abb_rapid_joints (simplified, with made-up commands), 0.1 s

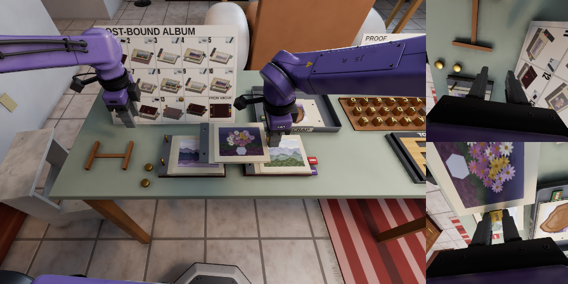R joints 137 20 41 102 105 78 -63, 487 -136 88, 1 -13 -99, 100 8 0, 23. L joints 141 38 30 98 -30 -80 -32, 524 271 101, 1 0 -100, 100 7 1, 35. Torso joints 657. Base. Head 4 53. Camera 124 5 544, 60 4 -80, 7 -100 0
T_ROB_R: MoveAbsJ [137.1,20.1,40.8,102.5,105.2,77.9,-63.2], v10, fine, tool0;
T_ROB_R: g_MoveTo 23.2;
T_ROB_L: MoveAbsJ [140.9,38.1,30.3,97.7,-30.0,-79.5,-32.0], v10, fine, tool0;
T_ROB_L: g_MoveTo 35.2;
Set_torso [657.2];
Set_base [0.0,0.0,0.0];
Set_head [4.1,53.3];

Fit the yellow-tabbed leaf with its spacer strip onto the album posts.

T_ROB_R: MoveAbsJ [135.2,15.4,44.2,99.9,106.4,78.8,-60.3], v200, fine, tool0;
T_ROB_R: g_MoveTo 13.2;
Set_head [4.1,53.2];
